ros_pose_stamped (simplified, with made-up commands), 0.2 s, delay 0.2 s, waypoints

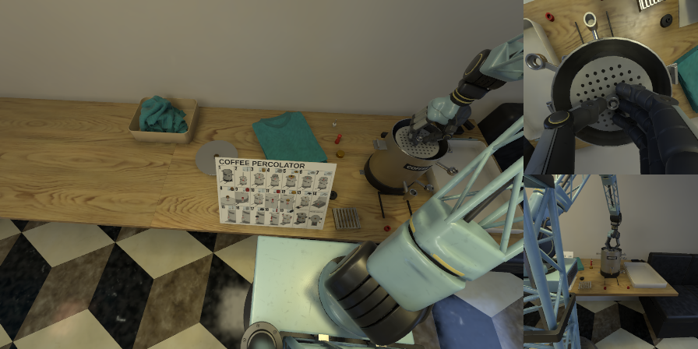R 603 -333 263, 0 5 -100, 32 95 5, 18, tips 0 -18 174, 30 16 177, 0 23 178, -30 14 176. Base. Camera 7 209 926, 50 4 -86, 8 -100 0
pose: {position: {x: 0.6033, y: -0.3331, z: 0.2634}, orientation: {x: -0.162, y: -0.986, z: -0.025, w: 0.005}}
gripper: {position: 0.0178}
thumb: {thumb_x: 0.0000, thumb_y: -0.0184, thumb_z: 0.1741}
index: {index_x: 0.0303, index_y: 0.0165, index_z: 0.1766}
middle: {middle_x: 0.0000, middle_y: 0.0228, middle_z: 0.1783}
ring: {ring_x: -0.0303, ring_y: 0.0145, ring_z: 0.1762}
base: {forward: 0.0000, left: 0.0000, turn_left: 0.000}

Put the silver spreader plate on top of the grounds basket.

pose: {position: {x: 0.6036, y: -0.3327, z: 0.2521}, orientation: {x: -0.163, y: -0.987, z: -0.018, w: 0.000}}
gripper: {position: 0.0218}
thumb: {thumb_x: 0.0000, thumb_y: -0.0206, thumb_z: 0.1744}
index: {index_x: 0.0303, index_y: 0.0185, index_z: 0.1766}
middle: {middle_x: 0.0000, middle_y: 0.0247, middle_z: 0.1788}
ring: {ring_x: -0.0303, ring_y: 0.0165, ring_z: 0.1762}
base: {forward: 0.0001, left: 0.0000, turn_left: 0.000}
